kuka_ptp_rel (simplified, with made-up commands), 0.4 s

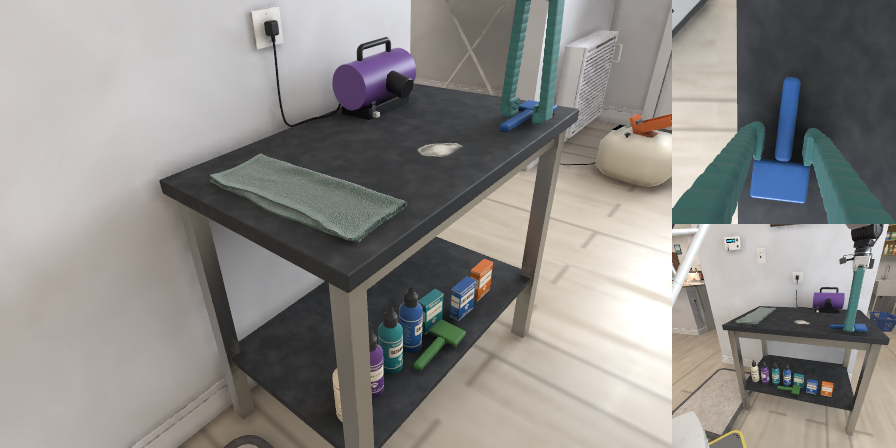R joints -8 29 83 0 68 -121, 933 115 812, 0 -1 -100, 78 63 0, 55. Torso joints 158. Camera -186 582 1202, 86 1 -51, -3 -100 -7

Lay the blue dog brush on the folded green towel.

PTP_REL {A1 -0.01, A2 0.07, A3 -0.05, A4 0.00, A5 0.03, A6 0.00}
GRIP(15.1)
